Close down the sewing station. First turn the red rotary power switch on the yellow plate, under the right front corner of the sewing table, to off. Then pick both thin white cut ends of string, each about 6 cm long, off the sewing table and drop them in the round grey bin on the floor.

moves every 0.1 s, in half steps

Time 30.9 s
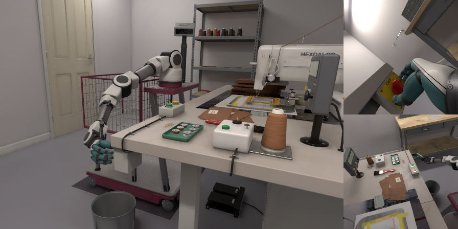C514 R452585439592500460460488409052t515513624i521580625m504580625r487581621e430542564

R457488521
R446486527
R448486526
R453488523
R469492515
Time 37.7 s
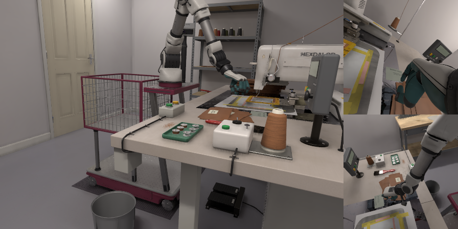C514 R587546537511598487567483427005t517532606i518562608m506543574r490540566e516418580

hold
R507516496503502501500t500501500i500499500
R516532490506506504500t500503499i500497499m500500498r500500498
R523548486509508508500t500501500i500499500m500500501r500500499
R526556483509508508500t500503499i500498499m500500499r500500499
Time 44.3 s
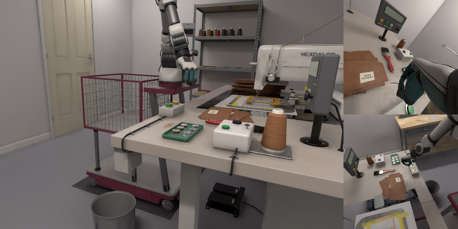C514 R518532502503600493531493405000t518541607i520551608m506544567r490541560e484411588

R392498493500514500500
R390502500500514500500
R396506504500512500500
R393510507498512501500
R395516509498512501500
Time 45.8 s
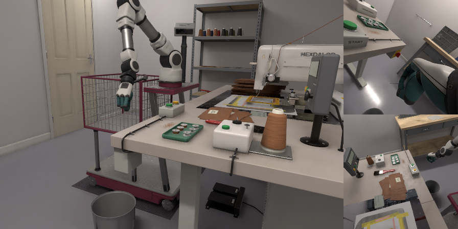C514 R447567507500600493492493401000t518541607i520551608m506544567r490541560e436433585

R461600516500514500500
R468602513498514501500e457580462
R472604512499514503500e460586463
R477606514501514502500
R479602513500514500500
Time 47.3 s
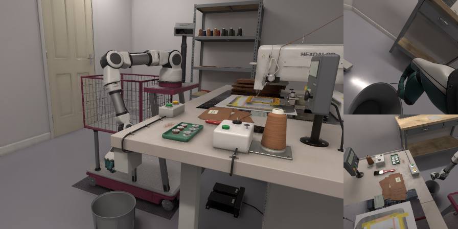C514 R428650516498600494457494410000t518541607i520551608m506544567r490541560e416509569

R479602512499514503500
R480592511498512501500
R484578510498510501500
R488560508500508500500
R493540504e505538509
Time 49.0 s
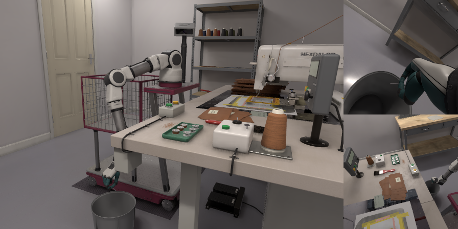C514 R424673518496600494448493415000t518541607i520551608m506544567r490541560e419534571

Rt500498499i499503499m500500502r500500502
Rt500492500i499510500m500498504r500499504
Rt500488500i498513500m500499504r500499505
Ri499510501m500499504r500499504
hold
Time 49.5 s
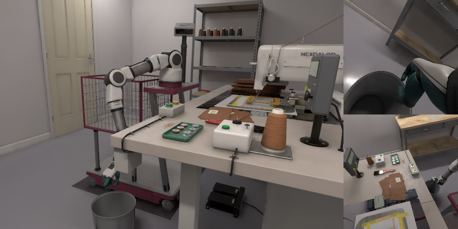C514 R424673518496600494448493415009t518530606i518564608m506543573r490540566e419534571

Rm500501502r500500501
hold
Rm500501501
hold
hold
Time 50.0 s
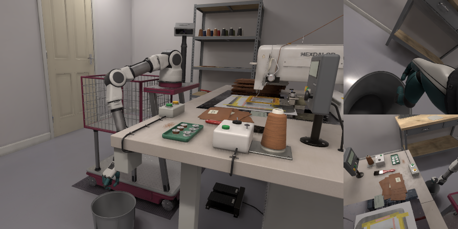C514 R424673518496600494448493415010t518529606i518565608m506544574r490540566e419534571

hold
R506472498501494502500t500501500i500499500
R511442494499484503500t500505499i500495498m500500499r500500499
R516414490498476505500t500503500i500496500m499500500r500501500e481416494
R520398491498472507500t501505498i501495498m500500499r500500499e482402496
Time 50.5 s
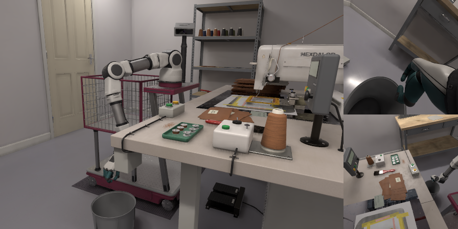C514 R427659517494600492460491409005t518533606i518561607m506544574r490541566e417524570

R522388490496470508500t500500501i500500501m500500501r500500501
R522388490496468506500t500503499i501495498m500500499r500500499
R522390490498468505500t500498501i500501501m500500501r500500501
R522388490498468507500t500498501e500388506
R522390490498470507500i499503501e502392512
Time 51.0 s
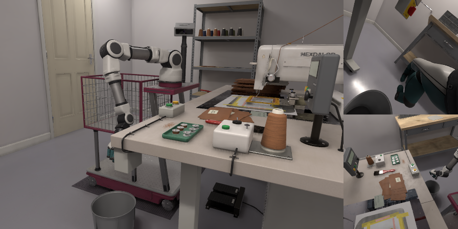C514 R432629514490599487488486402004t518533606i518561608m506543574r490540566e416495569

R522388490496470506500
R522390490496468506500
R520392491498468505500
R521388488498468507500e514394535
R522390490498470507500
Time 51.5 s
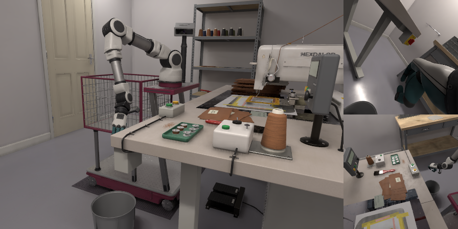C514 R439599511488597481517483403005t518532607i518562608m506543574r490540567e419468575

R520386491498470505500
R522390490498470505500
R524392490496468506500
R533392491496468506500e507430563
R537392491498468505500e502440567
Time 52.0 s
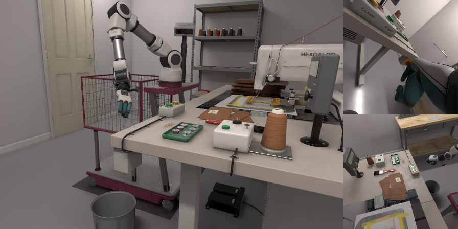C514 R446570508488596475544483412005t518532607i518562608m506543574r490540567e423445588

R545398491498470505500e497454566
R555402487497470503500e490468563
R564408489497470503500
R572416488496472501500
R583424488498472501500
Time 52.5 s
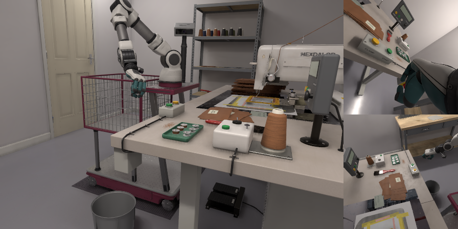C514 R463546504492595470567483427005t518532607i518562608m506543574r490540567e422436602

R591436488497474499500
R598446490497476499500
R603460492499480498500
R607470491499482496500
R609478492499484496500
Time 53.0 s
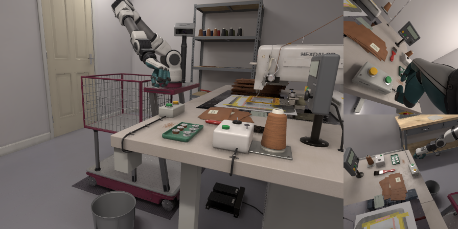C514 R490534501499595468579482442005t518532607i518562608m506543574r490540567e425434599

R613484497499486496500
R611492502501490496500
R613496508502492495500
R615498513502494495500
R611500521502496495500
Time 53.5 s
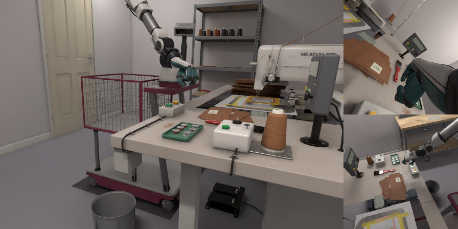C514 R520532502504595470583480448005t518532607i518562608m506543574r490540567e446426586

R609504528504500494500
R608508533506504494500
R605512540507506496500
R600514546507508496500
R599516553506510494500
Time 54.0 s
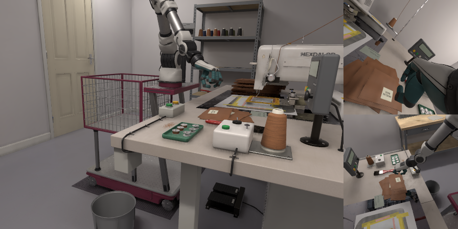C514 R549535513508597476579479443005t518532607i518562608m506543574r490540567e477417581

R598520557508514493500
R593524561509516495500
R589526562511516496500
R587528567511518494500
R583528569511520494500
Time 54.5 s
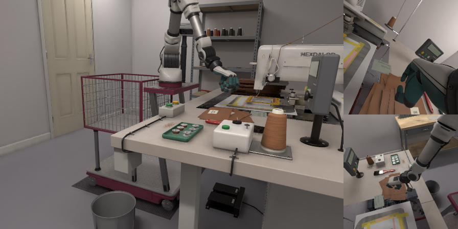C514 R573542529510598483568481430005t518532607i518562608m506543574r490540567e505415582

R569524559509516497500e571504509
R548518543506512498500
R531512529503508497500
R522508522504506499500
R511504513
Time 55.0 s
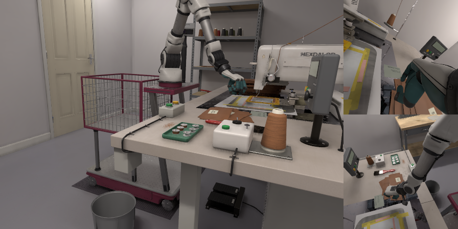C514 R584546538511599488561484423005t518532607i518562608m506543574r490540567e518416584

R504502507
hold
hold
R511514494501498502500t500504500i501496500
R523530486503496503500t500503499i500498499m500500499r500500499
R535548479506494506500t499503500i500497500m500500499
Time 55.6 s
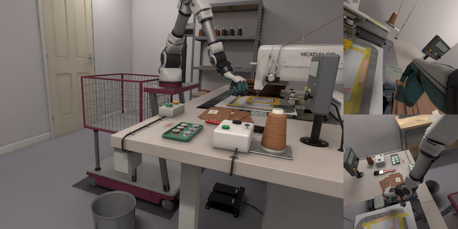C514 R587549537509599489563486423002t518535606i518559608m506543574r490540566e521418582

R536556477509494508500t500501499i500499499
R532554483506494506500t500501500i500499500m500500501
R519544487504496505500t500500499i500498499m500501500
R511534494t500499501i500501501m500500501
R504526499t500501500i500498500m500500499
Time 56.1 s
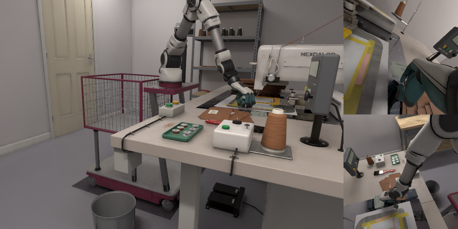C514 R593562533504600495566493425000t518536606i518558607m506544574r490540566e530428573

R501522502t500499501i500501501m500500501
R499522503t500502499i500498499m500500499
Rt499500500i500500501m500500501
R499504503t500500501
Ri500501501
Rt500499501
Rt500503501i500496500
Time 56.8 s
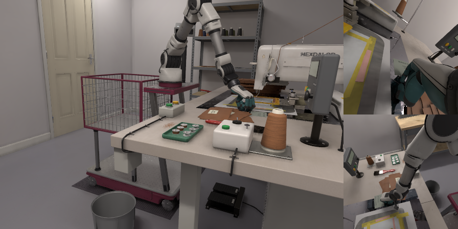C514 R594565532505600495566493425000t517537606i519557608m506543574r490540566e531431570

hold
Rt500503501i500495500
Rt500503501
hold
Rt500499500i500499500
Rt501501499i501497499m500500498r500500499
Rm500500497r500500497
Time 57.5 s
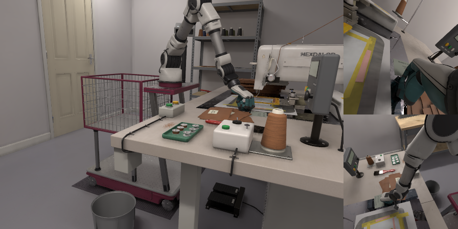C514 R594565532505600495566493425000t518541606i519553607m506543574r490540565e531431570

Rm500500497
Rm500500497r500500497
hold
Ri500498499m500500497r500501498
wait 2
R499500503
R499496503
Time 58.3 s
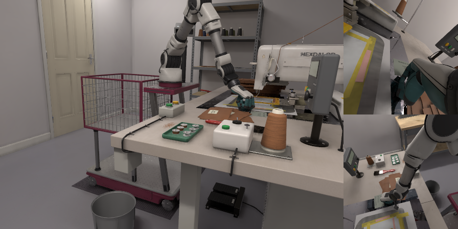C514 R594565532505600495566493425000t518541606i519552607m507543568r490541561e531431570

R499490503r500500499
R499484503
R499480503
R499478503t500502499
R499474503
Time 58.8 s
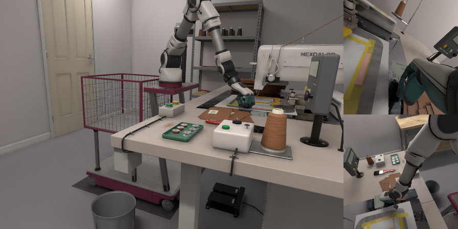C514 R594561532505600495566493425000t518541606i519552607m507543568r490541560e530428573

R499470503e487480517
R499470503
R498474501
R501484502
hold
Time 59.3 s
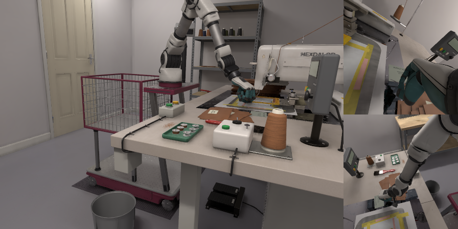C514 R594555533505600495566493425000t518541606i519552607m507543568r490541560e528424577

R499498503
hold
R496498501
R485494493500502500500
R469486483500506500500
R443476469500510500500
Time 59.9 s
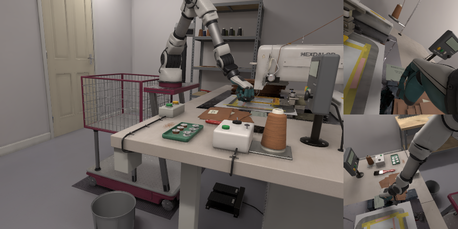C514 R591553531504600495565493424000t518541606i519552607m507543568r490541560e526422578

R422466457500512500500
R414462453500512500500
R412462452500512500500
R410464453500514500500
R409464455500514500500
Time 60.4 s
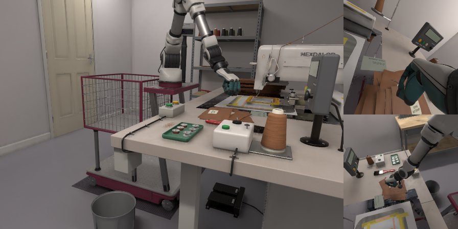C514 R569543518504600494556493417000t518541606i519552607m507543568r490541560e510416581

R405466459500514500500
R404470461498514501500
R401474464498514501500
R400476467500514500500
R397478472500516500500
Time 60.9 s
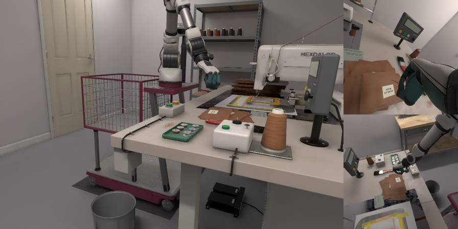C514 R543536507503600494545493411000t518541606i519552607m507543568r490541560e495412585

R394482475500516500500
R396486481500514500500
R395490483500514500500
R395494490500514500500
R392498493500514500500
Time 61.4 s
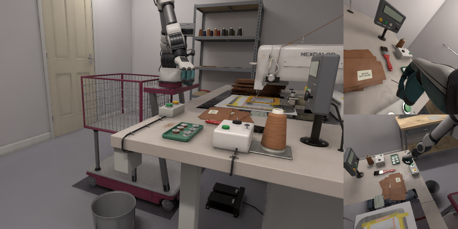C514 R515532501503600493532493405000t518541606i519552607m507543568r490541560e480412589

R393502497500514500500
R391506502498514501500
R391510508498514501500
R391516510500514500500
R394524511500516500500
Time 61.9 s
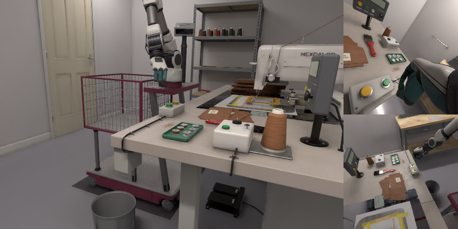C514 R489534501502600493521493402000t518541606i519552607m507543568r490541560e464414593

R398532512501516502500
R401544515501516502500
R405554514500516500500e439532494
R412564515500516500500
R421572517500516500500
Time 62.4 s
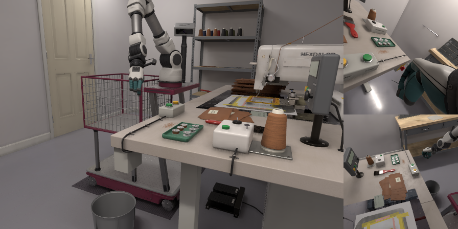C514 R461547504501600493505493400000t518541606i519552607m507543568r490541560e449421591

R430582518500516500500
R438588515498516501500
R448592516498516501500
R453598516501516502500
R463598515501516502500
